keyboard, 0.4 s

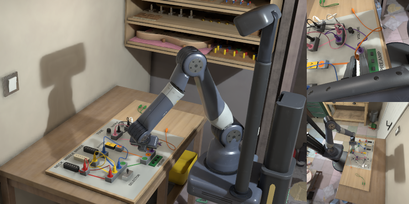R 24 948 1548, 18 71 68, 97 0 -26, 11. Base. Camera 1035, 2 43 90, 100 -5 0

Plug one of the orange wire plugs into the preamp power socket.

> f9 s1 k1 x10
